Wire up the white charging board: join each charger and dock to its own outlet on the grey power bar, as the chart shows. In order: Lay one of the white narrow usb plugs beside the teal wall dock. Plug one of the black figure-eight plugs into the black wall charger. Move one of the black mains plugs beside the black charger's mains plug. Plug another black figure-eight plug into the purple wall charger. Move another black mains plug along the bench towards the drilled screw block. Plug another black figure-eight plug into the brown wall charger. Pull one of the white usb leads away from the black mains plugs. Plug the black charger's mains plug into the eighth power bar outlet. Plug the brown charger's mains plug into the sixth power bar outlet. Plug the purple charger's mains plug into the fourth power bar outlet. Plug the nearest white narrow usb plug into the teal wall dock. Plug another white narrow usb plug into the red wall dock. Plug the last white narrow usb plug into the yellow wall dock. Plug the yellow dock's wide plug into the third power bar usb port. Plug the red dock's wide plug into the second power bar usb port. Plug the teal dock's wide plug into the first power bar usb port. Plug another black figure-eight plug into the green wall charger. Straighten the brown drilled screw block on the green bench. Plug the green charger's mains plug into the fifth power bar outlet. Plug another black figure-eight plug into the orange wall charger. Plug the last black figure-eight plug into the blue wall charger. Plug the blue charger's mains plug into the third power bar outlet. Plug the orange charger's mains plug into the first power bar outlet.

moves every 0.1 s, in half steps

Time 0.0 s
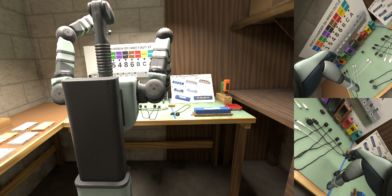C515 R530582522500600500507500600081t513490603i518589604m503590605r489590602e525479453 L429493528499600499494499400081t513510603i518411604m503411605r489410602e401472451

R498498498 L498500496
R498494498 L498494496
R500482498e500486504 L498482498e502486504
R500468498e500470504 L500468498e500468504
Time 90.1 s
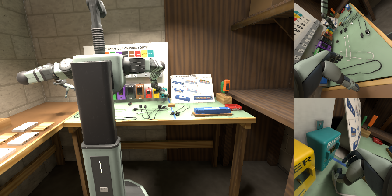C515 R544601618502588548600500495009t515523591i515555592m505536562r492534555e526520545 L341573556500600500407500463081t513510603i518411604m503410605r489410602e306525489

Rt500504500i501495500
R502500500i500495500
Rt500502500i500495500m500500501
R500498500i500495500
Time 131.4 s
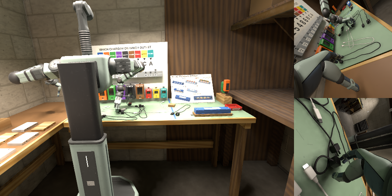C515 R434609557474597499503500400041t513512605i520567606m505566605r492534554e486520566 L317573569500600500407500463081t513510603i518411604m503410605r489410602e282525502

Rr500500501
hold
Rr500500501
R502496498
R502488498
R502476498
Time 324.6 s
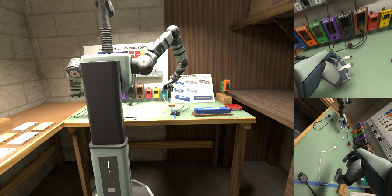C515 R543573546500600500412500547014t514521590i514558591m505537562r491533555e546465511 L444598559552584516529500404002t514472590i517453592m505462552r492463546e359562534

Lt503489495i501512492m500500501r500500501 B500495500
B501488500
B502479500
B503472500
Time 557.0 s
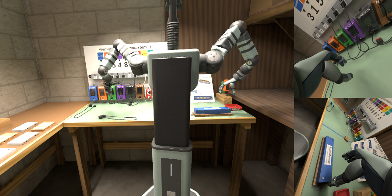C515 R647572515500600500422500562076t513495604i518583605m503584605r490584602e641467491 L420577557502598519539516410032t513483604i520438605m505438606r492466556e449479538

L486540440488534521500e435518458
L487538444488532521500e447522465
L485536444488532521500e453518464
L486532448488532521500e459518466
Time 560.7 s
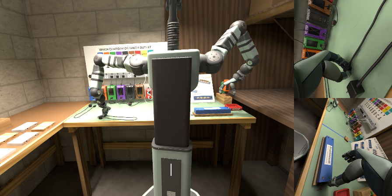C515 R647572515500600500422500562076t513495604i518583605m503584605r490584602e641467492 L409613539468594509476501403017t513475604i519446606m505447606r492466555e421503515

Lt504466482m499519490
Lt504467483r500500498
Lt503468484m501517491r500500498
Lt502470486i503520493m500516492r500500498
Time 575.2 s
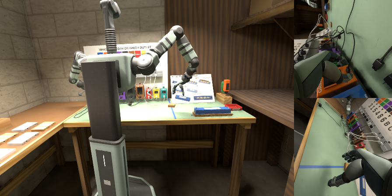C515 R560572529500600500428500569076t513495604i518583605m503584605r490584602e551467506 L372591612503581559400500506033t512483604i520438605m505437605r492466555e361493573

hold
L491494467496500499500e491490490
L479494442489502499500e475480476
L466512461479504500500e473500481
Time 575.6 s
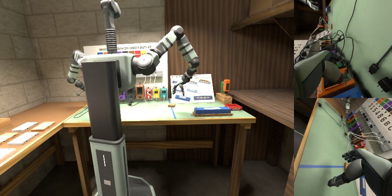C515 R560572529499600500427500569076t513495604i518583605m503584605r490584602e551467506 L369591605504584554400500507033t512483604i520438605m505437605r492466555e359491571

L454530500471506501500
L446528514465506503500
L446518507464504505500
L463528502476502504500
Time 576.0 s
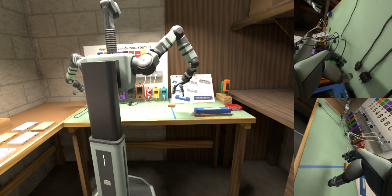C515 R560572529500600500427500569076t513495604i518583605m503584605r490584602e551467506 L359597607504594533401500510033t512483604i520438605m505438605r492466555e355497570

L483542499489500504500
L495534497
L500512500
hold
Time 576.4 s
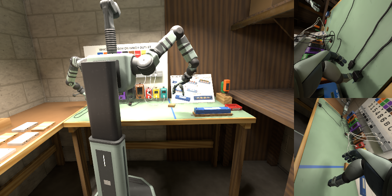C515 R560572529500600500428500569076t513495604i518583605m503584605r490584602e551467506 L357603607503595530401500510033t512483604i520438605m505438605r492466555e353503570

hold
L517508501502504499500
L534520502504506499500
L543526503504506499500
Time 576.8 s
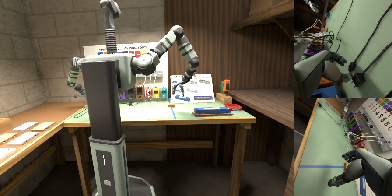C515 R560572529500600500428500569076t513495604i518583605m503584605r490584602e551467506 L361605607504595531401500512033t512483604i520438605m505438605r492466555e354504571

L539526504502506499500
L526528502
L508530499502502499500
L495526497
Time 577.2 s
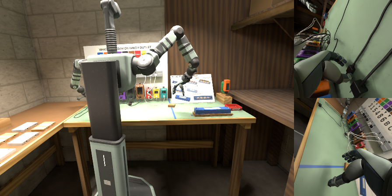C515 R560572529500600500428500569076t513495604i518583605m503584605r490584602e551467506 L366612608505594532401500515033t512483604i520438605m505438605r492466555e357509573

L491516499
L493506498
hold
hold
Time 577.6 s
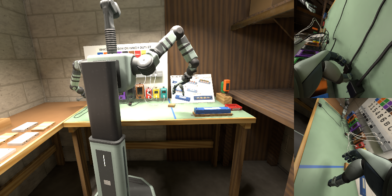C515 R560572529500600500428500569076t513495604i518583605m503584605r490584602e551467506 L365613608505594533401500515033t512483604i520438605m505438605r492466555e356512573

Li500501501
Lt500499500m500501500
Lt500496500i500504500m500505500
Lt500492500i500507500m500508500
Lt500491500i500506500
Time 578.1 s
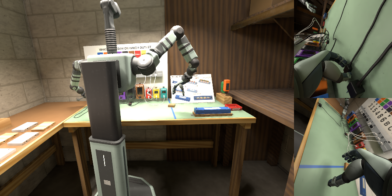C515 R560572529500600500428500569076t513495604i518583605m503584605r490584602e551467506 L365613608506594533401501515024t513478604i520441606m505443605r492466555e355512573

Lt500496500i500505500m500505500
L497502499t500497500i500506500m500504500
Lt501494499i500505499m500503499
Lt502477491i499511496m499511495r500500498
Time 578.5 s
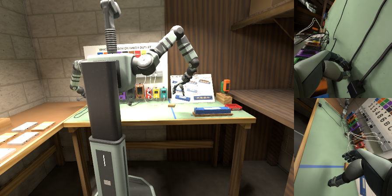C515 R560572529499600500428500569076t513495604i518583605m503584605r490584602e551467506 L365613608506594533401501515018t513475605i520445606m506445605r492466555e355512573

Lt505464481i498517493m499517491
Li498517493m499517491r500500497
Li498518493m499519491
Lt504468483m498518491r500500498
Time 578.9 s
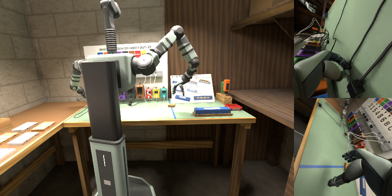C515 R560572529500600500428500569076t513495604i518583605m503584605r490584602e551467506 L365613608506594533401501515015t514473604i520445605m508446605r492466552e355512573

Lt503470485i498517494m498517492r500500498
L499492496t502473487i498515495m497516493r500500498
L499482496t502475489i498513496m500514494r500500498
L500474500t502479492i498511497m499513495r500500498
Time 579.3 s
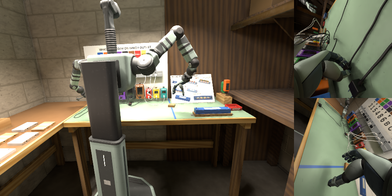C515 R560572529500600500428500569076t513495604i518583605m503584605r490584602e551467506 L365612608505594533401500515015t513473604i521445605m505446605r492466550e356510573

L499470498t501486495i498507498m500509496r500500498
L499450498r500499498
L494434500500498500500t501487496i499506498m499508497
L473446507500490500500t501486495m499508497
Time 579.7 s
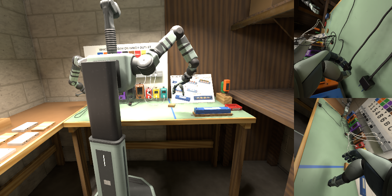C515 R560572529500600500428500569076t513495604i518583605m503584605r490584602e551467506 L364601609505594533401500514016t513475604i520446605m506446605r492465548e357502572

L452476515498482501500t502482494i499508498m499510496r500499499
L453492530500486500500t502480493i499509498m499511496
L467494542500494500500t502478492i498510497m499512495
L484496547r499499500
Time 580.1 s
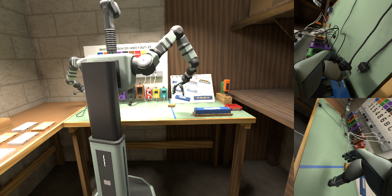C515 R560572529500600500428500569076t513495604i518583605m503584605r490584602e551467506 L355599616502595532400500506016t513474604i520446605m506446605r492464547e352503569

L497496543t502479492m499511495
L504496524t502480492i499509497
L502496508
Lt501481493m499510496
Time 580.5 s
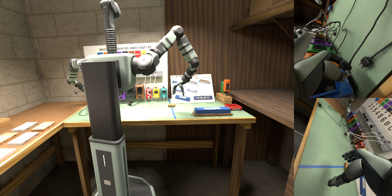C515 R560572529500600500428500569076t513495604i518583605m503584605r490584602e551467506 L355598621502595532400500506016t513474604i519446605m505446605r491464547e351507569

hold
hold
hold
L502500506502500499500
L503498516502502499500
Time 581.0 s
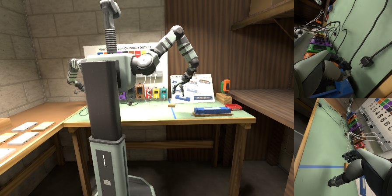C515 R560572529500600500428500569076t513495604i518583605m503584605r490584602e551467506 L355599621502594533400500506016t513474604i519446605m504446605r491464547e351508569

L502498518503504501500
L502498518503504501500
L503498516
L502498512
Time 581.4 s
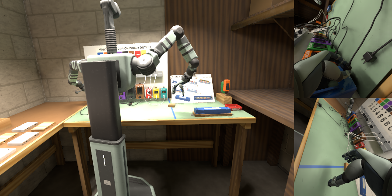C515 R560572529500600500428500569076t513495604i518583605m503584605r490584602e551467506 L356599626503594534400500508016t513474604i519446605m504446605r491464547e351511569

L502500506
L504502501
hold
L504500501
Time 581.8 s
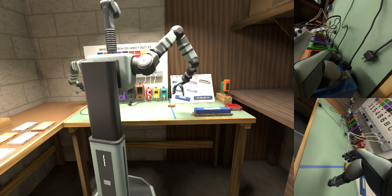C515 R560572529500600500428500569076t513495604i518583605m503584605r490584602e551467506 L356599627503594534400500508016t513474604i519445605m504447605r491464547e351512569

L501498502
L499496504t500479492i499510497m500511495
L500496506500500494500t500476490i499511496m500512494
L497496509499500492500t500474489i499513496m500513494
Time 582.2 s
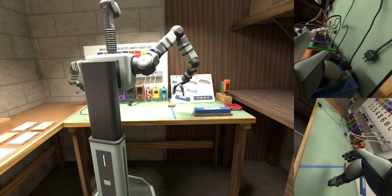C515 R560572529500600500427500569076t513495604i518583605m503584605r490584602e551467506 L356599627503594534400500508015t514474604i519445605m505447605r491464547e350514569

L499498509500500500500t500472488m500514494
L502498508503500510500t500472487i498514495
L504498507503500510500
Lt500474489i498513496m499514494
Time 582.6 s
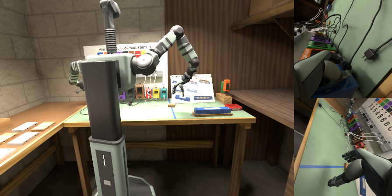C515 R560572528500600500427500569076t513495604i518583605m503584605r490584602e551467506 L356599628501594534400499509015t513474604i520446605m506446605r491464547e352514570

hold
Lt499475489i499512496m499513494
Lt499481493i499509497m499510496
L501498502t500494498i499503499m500503499
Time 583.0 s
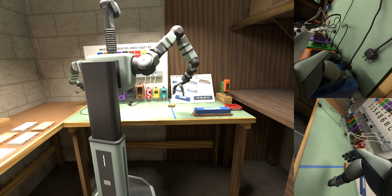C515 R560572528500600500427500569076t513495604i518583605m503584605r490584602e551467506 L356599628501594534400498509015t514474604i520446605m506446605r491464547e352513570

L502498499t500501500i499500500m499500500
Li500499500m500499500
L501500497502500499500i500499500
L501504483516498497500t499500500i500499500m500499500
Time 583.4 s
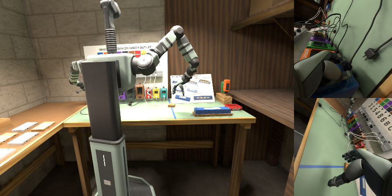C515 R560572529500600500428500569076t513495604i518583605m503584605r490584602e551467506 L356599628501594535400498509019t514476604i520444605m506445605r491464547e352513570

L499508465530496495500t499501500i500497500m500497500
L498510454539496496500t500502500
L496510455537496496500m500499500
L497504472524496496500t500502500i500501500r500501502
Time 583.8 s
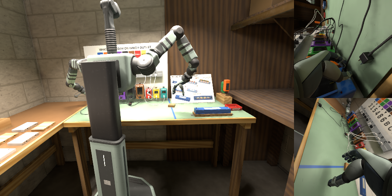C515 R560572529500600500428500569076t513495604i518583605m503584605r490584602e551467506 L355601622502583555400499505023t514478604i520441605m506443605r491464547e350508568

Li500501500r500501504
Lt499501500r500501504
L502500499t499500500m500499500r501501505
Lt499498500i500502500m500501500r501501505
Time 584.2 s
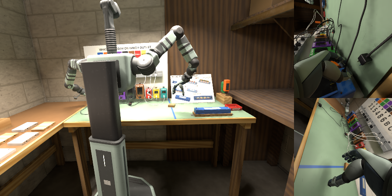C515 R560572529500600500428500569076t513495604i518583605m503584605r490584602e551467506 L355601621503581559400500504024t513479604i520442605m506443605r491465552e349509567

L501498497500502500500t500495500i500505500m500505500
L501498496498504501500i500505500m500505500
L501500497t500496500i500505500m500505500
Lt500496500i500505500m500505500
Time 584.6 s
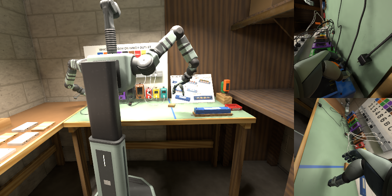C515 R560572529500600500428500569076t513495604i518583605m503584605r490584602e551467506 L355601621504581558400500506014t513474604i520447605m506448605r492466555e349509567

Lt500496500i500505500m500505500
Lt500496500i500505500m500505500
L501496502t500496500i500506500m500505500
L500494506t500496500i500506500m500503500
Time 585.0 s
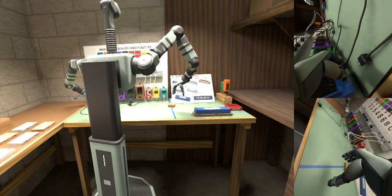C515 R560572529500600500428500569076t513495604i518583605m503584605r490584602e551467506 L356601621504581558400500506004t513470604i520453606m506453605r492466555e349509567

L501494510t499496500i500505500m499499500
L501494515t500493498i499504498m499505498
L504494520t502477489i496512494m498514493r500500498
L506492523t505465478i494519490m497522488
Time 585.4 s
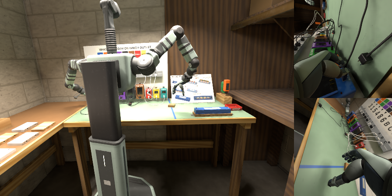C515 R560572528500600500427500569076t513495604i518583605m503584605r490584602e551467506 L356601621504582557400500506000t513466604i519459605m506452606r492466555e349510568

L500494527t506463474i495519489m497524486r500500497
L495498529504498501500
L497496528r500500498
L502496525t506466476i495517490r500500498
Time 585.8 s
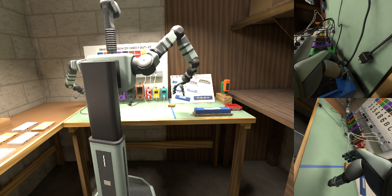C515 R560572528500600500427500569076t513495604i518583605m503584605r490584602e551467506 L355601623504582557400500507000t513463603i519460604m507453605r492466552e349511568

L504494524r500500498
L502494525r500500498
Lr500500498
Lr500500498
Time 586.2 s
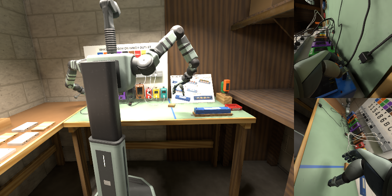C515 R560572528500600500427500569076t513495604i518583605m503584605r490584602e551467506 L355601623504582557400500507000t513463603i519460604m507453605r492466549e349511568

hold
hold
L504498511t505469480i496514492m497520489r500499500
L504500499t502487493i500500499m498506496r500500503
L504500499t500511501i502484502m499491500r500500506
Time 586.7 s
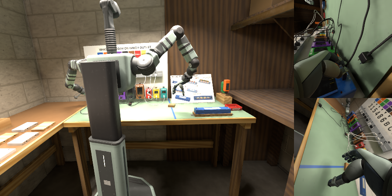C515 R560572528500600500428500569076t513495604i518583605m503584605r490584602e551467506 L355601622503582558400500506000t513464603i519460604m506453605r492465549e350510568

L504496499t500520502i501477502m500484500
L503482489t500523502i500480501m500482501r500500505
L499470477t500515501m499484501
L487464466t500505500m500495500
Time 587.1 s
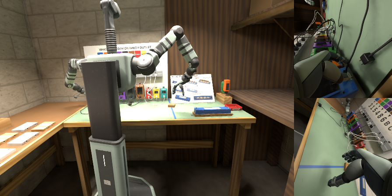C515 R560572529500600500428500569076t513495604i518583605m503584605r490584602e551467506 L356598621503581558400500506034t513484605i520438606m505436605r492466555e350506568

L476462464i500499500m500501500
L460468467
L452480476
L466490486
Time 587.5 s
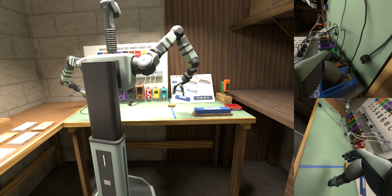C515 R560572529500600500428500569076t513495604i518583605m503584605r490584602e551467506 L348592615503581558400500506034t513484604i520437606m505437605r492466556e347502564

hold
hold
hold
L501498497
